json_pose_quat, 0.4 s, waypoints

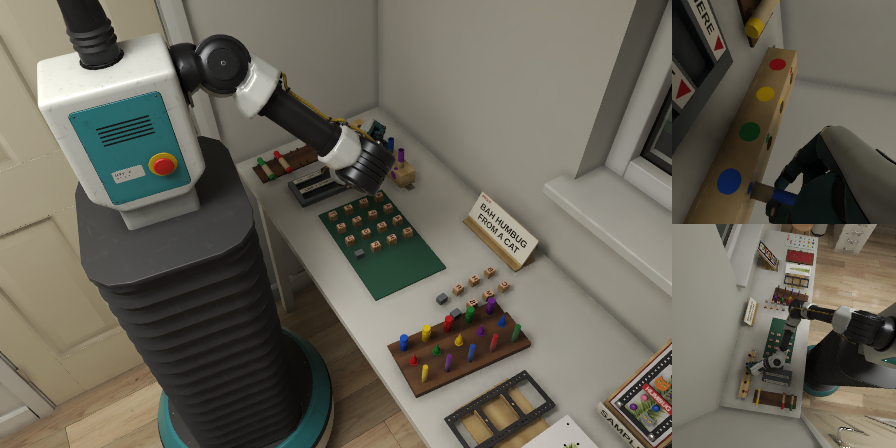R 219 -608 837, -16 -81 -56, 98 -21 2, 3, tips 16 32 124, 16 57 125, 7 44 63, -10 41 58, -21 39 53. Base. Camera -881 -93 1850, 65 -20 -74, -36 -93 -7
{"arm": {"position": [0.219, -0.608, 0.837], "rotation": [0.303, 0.688, 0.553, -0.360], "gripper": 0.003, "thumb": [0.016, 0.032, 0.124], "index": [0.016, 0.057, 0.125], "middle": [0.007, 0.044, 0.063], "ring": [-0.010, 0.041, 0.058], "little": [-0.021, 0.039, 0.053]}, "base": [0.000, 0.000, 0.000]}

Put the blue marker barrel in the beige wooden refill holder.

{"arm": {"position": [0.219, -0.607, 0.838], "rotation": [0.305, 0.688, 0.551, -0.359], "gripper": 0.007, "thumb": [0.016, 0.029, 0.124], "index": [0.016, 0.061, 0.125], "middle": [0.006, 0.044, 0.063], "ring": [-0.010, 0.041, 0.057], "little": [-0.021, 0.040, 0.053]}}
